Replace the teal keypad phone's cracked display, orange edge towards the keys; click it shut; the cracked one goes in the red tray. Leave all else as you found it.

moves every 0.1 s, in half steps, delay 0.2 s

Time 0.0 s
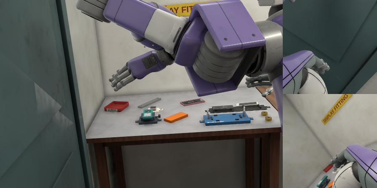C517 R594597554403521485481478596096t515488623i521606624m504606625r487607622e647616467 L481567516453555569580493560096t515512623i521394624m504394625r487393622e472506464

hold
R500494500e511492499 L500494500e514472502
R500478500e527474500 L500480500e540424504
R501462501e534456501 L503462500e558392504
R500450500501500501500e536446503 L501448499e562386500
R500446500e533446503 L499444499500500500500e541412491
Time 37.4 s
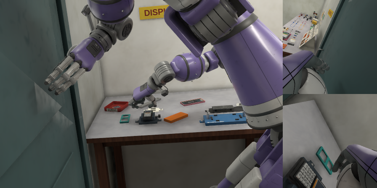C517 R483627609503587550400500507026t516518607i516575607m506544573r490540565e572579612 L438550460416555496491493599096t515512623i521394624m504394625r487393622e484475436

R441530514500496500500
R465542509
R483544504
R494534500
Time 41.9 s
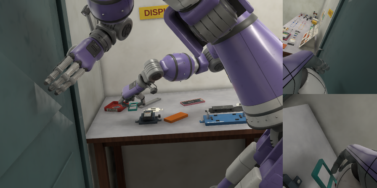C517 R481624606502587550400500505021t517522607i517571608m506545563r490542556e573579612 L438550460416555496491493599096t515512623i521394624m504394625r487393622e484475436

R544516481
R522524490
R510522495
R501512499
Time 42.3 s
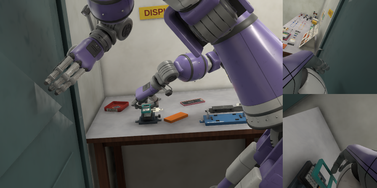C517 R491627601502587550400500505021t517522607i517571608m506545563r490542556e581577611 L438550460416555496491493599096t515512623i521394624m504394625r487393622e484475436

R500504500
hold
hold
R500502500500502503500
R500506500
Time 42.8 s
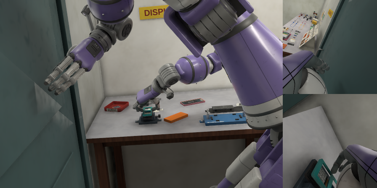C517 R492629601503587550400500505021t517522607i517571608m506545563r490542556e581578611 L438550460416555496491493599096t515512623i521394624m504394625r487393622e484475436

R500510500500500503500e501498501
R500510500
R500508500
R500508500
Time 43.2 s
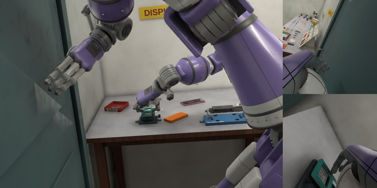C517 R491630601501587550400498505021t517522607i517571608m506545563r490542556e581578611 L438550460416555496491493599096t515512623i521394624m504394625r487393622e484475436

hold
hold
R501506499t501512497i501487495r500501500
R503508500t502518494i503482491
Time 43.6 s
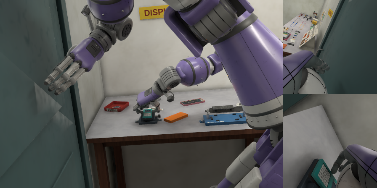C517 R491631601501587550400498505021t517522607i517571608m506545563r490542556e581578610 L438550460416555496491493599096t515512623i521394624m504394625r487393622e484475436

R503510500t502519494i503481491
R501514501t503520493i504480490
R503516500
R504520501
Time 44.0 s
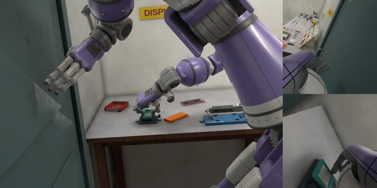C517 R491631601501586550400497506021t516522607i517571608m506545563r490543556e582578610 L438550460416555496491493599096t515512623i521394624m504394625r487393622e484475436

hold
hold
R504522501t503522493i504478490
R504526501t503523492i504477489
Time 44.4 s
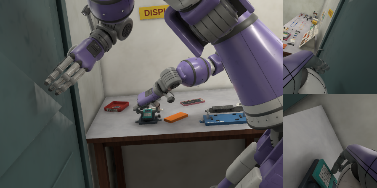C517 R491632601500586550400497506021t515522606i517571608m506545563r490543556e582579610 L438550460416555496491493599096t515512623i521394624m504394625r487393622e484475437

R504528501t504524491i505476488
R506530503498500496500t504524492
hold
hold
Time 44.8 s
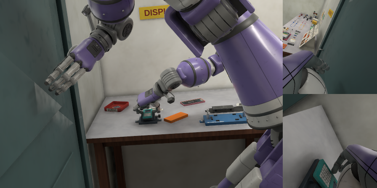C517 R491632601500586550400496506021t514522605i517571607m506545563r490543556e582579609 L438550460416555496491493599096t515512623i521394624m504394625r487393622e484475437

R507522501499502499500
R507514501499506501500
R507512501499506501500
R509512502500506500500
R509514502500504500500
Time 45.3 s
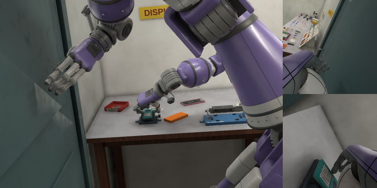C517 R491632601499587550401494509021t513522606i517571608m506545563r490543556e583580608 L437550460416555496491493599096t515512623i521394624m504394625r487393622e484475436

R509518502
hold
R509518502500500497500
hold
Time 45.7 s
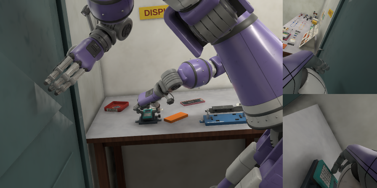C517 R491632601499587550401492511021t513522606i517572608m506545563r490543556e583580607 L438550460416555496491493599096t515512623i521394624m504394625r487393622e484474436

hold
R503508503500498492500t505520494i504478490
R499500501499494489500t505517495i503480491
R499498501t504516495i503482492
Rt503515495i503484493
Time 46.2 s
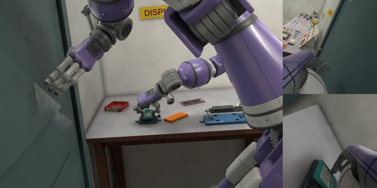C517 R491632601501587550401495509021t514522606i517571608m506545563r490543556e582580608 L438550460416555496491493599096t515512623i521394624m504394625r487393622e484475436

Rt503514495i503485493
Rt502513495i502486494
Rt501510497i501489496
Rt500504499i500496499
Rt500499500i500501500
Rt500498500i500502500
Rt500497500i500503500
Rt499495501i499506500m500499503r500499502
Rt500497500m500500506r500498506
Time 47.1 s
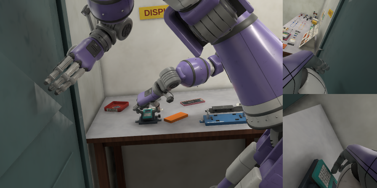C517 R491631601501587550400497508023t515520607i517572608m506545563r490543556e582579609 L438550460416555496491493599096t515512623i521394624m504394625r487393622e484474436

Rt501498499m500498507r500497507
Rt502500499i500501499m500500506r500498506
Rm500500505r500499504
Rm500501504r500500503
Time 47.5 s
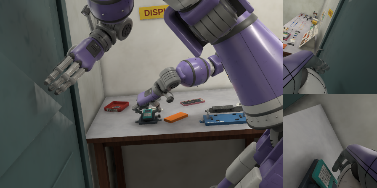C517 R491631601501587550400497508028t516517607i516577608m506543570r490540563e582579609 L438550460416555496491493599096t515512623i521394624m504394625r487393622e484474436

R500500500500498497500
R499500499500496494500
R500500492
R501500484
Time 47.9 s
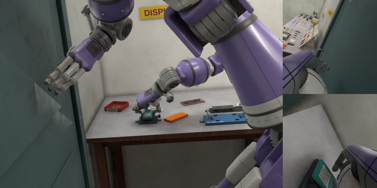C517 R491631601502587550400499506028t516517606i516577607m506544574r490540566e581579609 L438550460416555496491493599096t515512623i521394624m504394625r487393622e484475436

R500502479
R499502477
R498506485
R500508492
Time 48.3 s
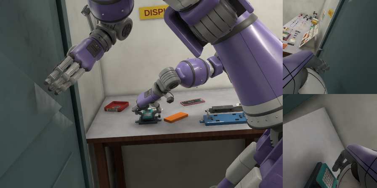C517 R491632597503587550400500506028t516517606i516577607m506544574r490540566e580581607 L438550460416555496491493599096t515512623i521394624m504394625r487393622e484475436

R500506497
hold
hold
hold
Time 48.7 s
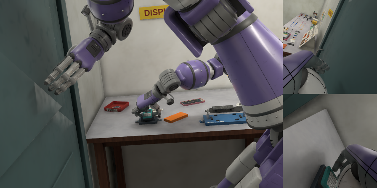C517 R491633596503587550400500506028t516517606i516577607m506544574r490540566e580583606 L438550460416555496491493599096t515512623i521394624m504394625r487393622e484475436

Rt501505500i501495500
R501502501
hold
Rt499498500i500498500
Rt500506498i501492497m500500499r500500499
Rt501515495i503484493m500500497r500500497
Rt502522493i504479490
Rm500500497r500500497
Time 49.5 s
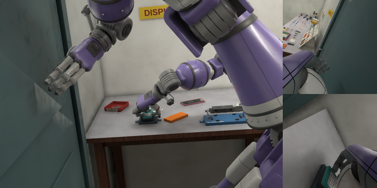C517 R491633596503587550400500506021t516521606i517572607m506544574r490540565e580582606 L437550460416555496491493599096t515512623i521394624m504394625r487393622e484475436

Rt502523492i504477490m500500497r500500497
Rm500500497
Rm500500497r500500497
Rt501523491i499478488m500500497r500501497
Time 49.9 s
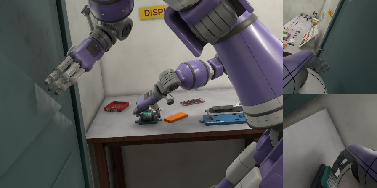C517 R491633596503587550400499506021t518522607i521571608m506544570r490540561e580582606 L438550460416555496491493599096t515512623i521394624m504394625r487393622e484475436

hold
R501504496500496497500m500500497r500501497
hold
R501498499
